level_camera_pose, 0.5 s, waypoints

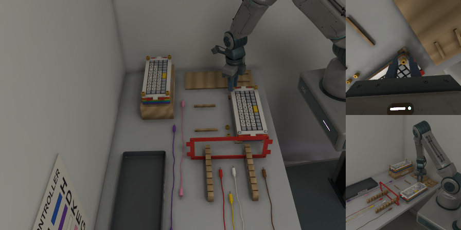R 182 918 1149, 0 100 1, 55 -1 83, 26. Base. Camera 980, -5 68 73, 100 7 0
R546729537500600501555499583026 B500500500

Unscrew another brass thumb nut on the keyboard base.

R546729537500600501541499591000
